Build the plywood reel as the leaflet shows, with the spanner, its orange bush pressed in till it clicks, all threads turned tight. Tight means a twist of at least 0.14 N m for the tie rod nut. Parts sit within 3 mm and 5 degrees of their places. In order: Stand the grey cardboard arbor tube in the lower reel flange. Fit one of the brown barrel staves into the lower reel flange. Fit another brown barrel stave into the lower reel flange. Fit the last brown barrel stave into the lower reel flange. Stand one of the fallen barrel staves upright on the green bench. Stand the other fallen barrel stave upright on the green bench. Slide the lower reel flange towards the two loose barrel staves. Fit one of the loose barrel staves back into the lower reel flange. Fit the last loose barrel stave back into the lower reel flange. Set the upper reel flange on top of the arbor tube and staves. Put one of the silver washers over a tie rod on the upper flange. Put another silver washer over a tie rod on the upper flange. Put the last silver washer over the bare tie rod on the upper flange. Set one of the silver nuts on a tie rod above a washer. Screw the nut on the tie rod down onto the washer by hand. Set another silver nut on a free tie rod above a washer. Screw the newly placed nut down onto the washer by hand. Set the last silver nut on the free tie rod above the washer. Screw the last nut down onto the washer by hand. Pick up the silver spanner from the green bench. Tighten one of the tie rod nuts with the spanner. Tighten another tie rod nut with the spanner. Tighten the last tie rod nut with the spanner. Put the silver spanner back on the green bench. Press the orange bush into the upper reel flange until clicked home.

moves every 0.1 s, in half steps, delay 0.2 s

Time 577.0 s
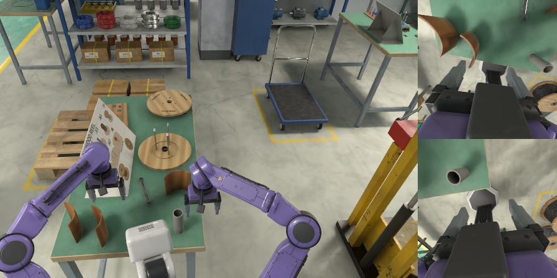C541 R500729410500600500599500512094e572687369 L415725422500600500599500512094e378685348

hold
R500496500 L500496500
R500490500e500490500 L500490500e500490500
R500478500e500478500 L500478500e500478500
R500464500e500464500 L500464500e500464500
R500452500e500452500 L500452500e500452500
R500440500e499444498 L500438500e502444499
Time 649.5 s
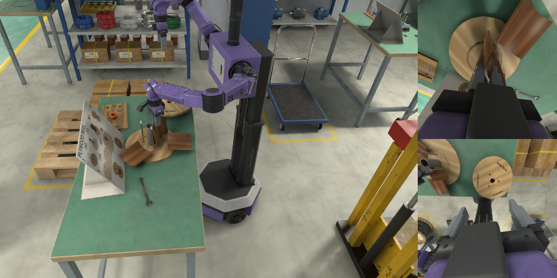C541 R444674637500600500470500596094e471632714 L440746559498600503556503417017e509675510

R496500495
hold
hold
hold
L508518491
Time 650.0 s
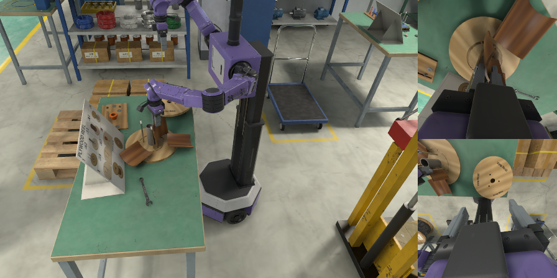C541 R444674637500600500470500596094e471632714 L440746559499600503556503417017e509675511

L511508491
L511498491
L509488493496506498504
L509472498500504500504
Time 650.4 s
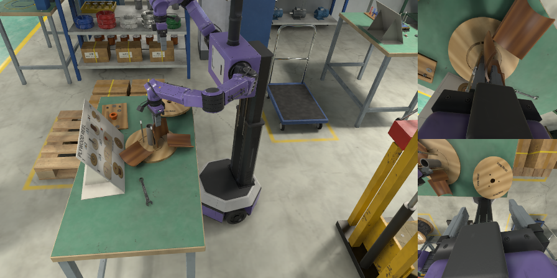C541 R444674636500600500470500596094e471632714 L442746558500600501556501417012e509675511

L514466502
L518464504500500500504
L522468503
L524468499499500498504
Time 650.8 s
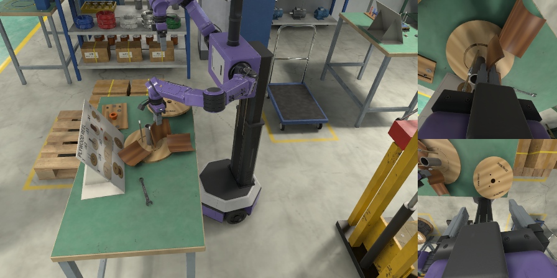C541 R443674636500600500470500595094e471632714 L443742558500600501554501416007e511673510

L526468497
L524464499
L523462500e518492491
L518462501e518492491
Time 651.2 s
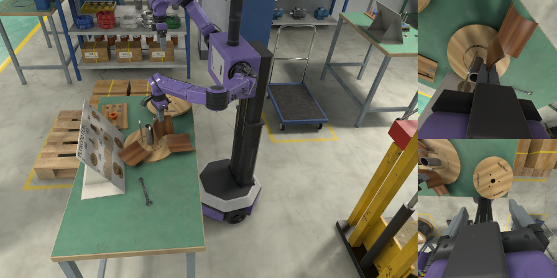C541 R443674636500600500470500596094e471632714 L448736558500600500554500416007e514670508

L517466499e515492493
L512476498e510490497
hold
hold
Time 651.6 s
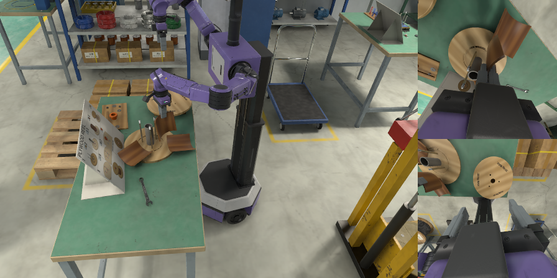C541 R443674636500600500470500596094e471632714 L450731558500600500554500416007e517668507

hold
hold
hold
hold
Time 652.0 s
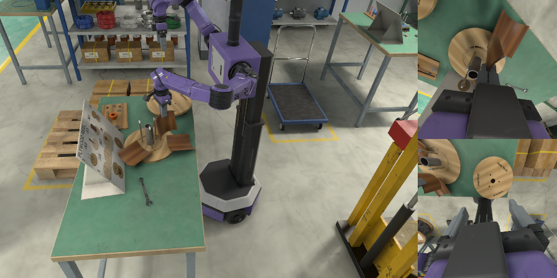C541 R443674636500600500470500596094e471632714 L450731558500600500554500416007e517668507

hold
hold
hold
hold
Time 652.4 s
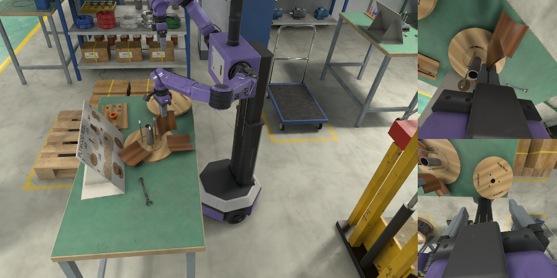C541 R443674636500600500470500596094e471632714 L450731557500600500554500416007e517668507

hold
hold
L501476502
L500450503501502502500
L497410502500506503500
